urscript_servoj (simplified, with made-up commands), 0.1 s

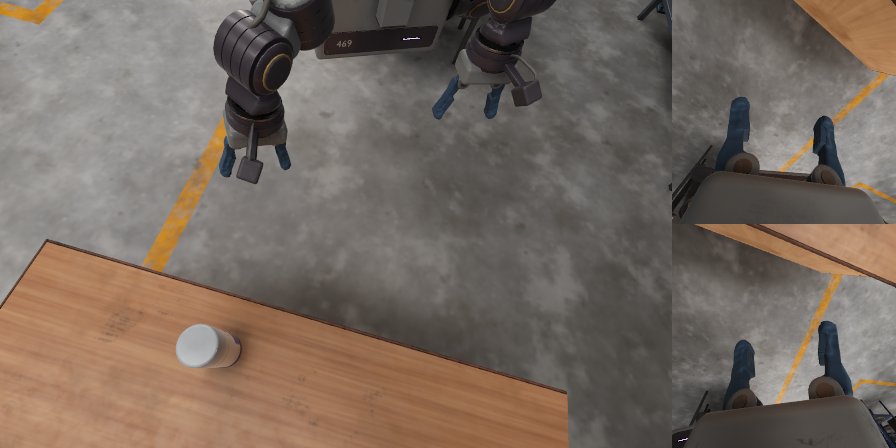R joints 154 13 16 79 66 -60 -58, 422 -313 326, 5 -14 -99, 8 -99 14, 72. L joints 154 -8 49 74 64 -68 -24, 388 32 349, 11 3 -99, -17 -98 -5, 72. Torso joints 410. Base. Camera 709 -291 742, -37 16 -91, 22 97 9
right: servoj([2.6933, 0.2305, 0.2843, 1.3870, 1.1450, -1.0536, -1.0128])
right: rq_move(0)
left: servoj([2.6906, -0.1459, 0.8595, 1.2915, 1.1097, -1.1833, -0.4231])
left: rq_move(0)
set_torso([0.410])
set_base([0.000, 0.000, 0.0000])

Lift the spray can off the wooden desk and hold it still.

right: servoj([2.6175, 0.3568, 0.3366, 1.5274, 1.0178, -0.6807, -0.9190])
left: servoj([2.6269, -0.1344, 0.9284, 1.3379, 1.0129, -0.9636, -0.4363])
set_base([0.000, 0.000, -0.0004])
